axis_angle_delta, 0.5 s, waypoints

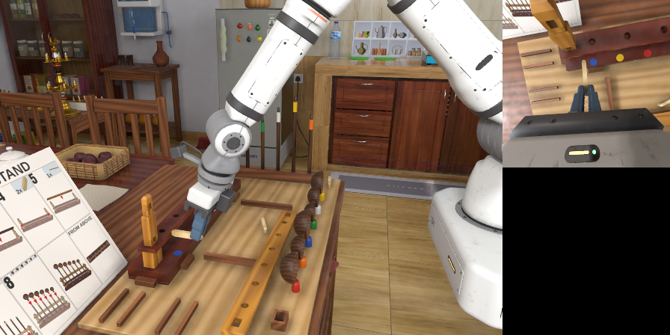R 637 74 116, 32 -5 -95, -16 -99 0, 7. Base. Camera 393 785 542, 17 -92 -36, -98 -18 -1

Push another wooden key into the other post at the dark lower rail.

position: 1.4 1.9 0.1; rotation: -0.08 -0.36 0.93 4.3; gripper: 0.0
base: 0.0 0.0 0.0
